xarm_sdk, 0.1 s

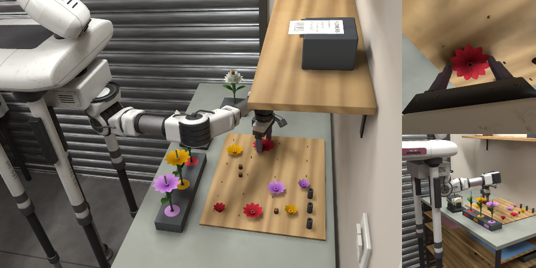R 758 229 30, 0 0 -100, -28 -96 0, 84. Base. Camera 910 -976 997, -26 76 -60, 96 25 -10
arm.set_servo_cartesian([757.7, 228.7, 30.0, 179.8, 0.0, -16.4])
arm.set_gripper_position(651)
base.move(0.0, 0.0, 0.0)

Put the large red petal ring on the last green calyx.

arm.set_servo_cartesian([756.4, 228.3, 44.0, 179.9, 0.0, -16.4])
arm.set_gripper_position(631)
base.move(-0.2, -0.1, 0.0)
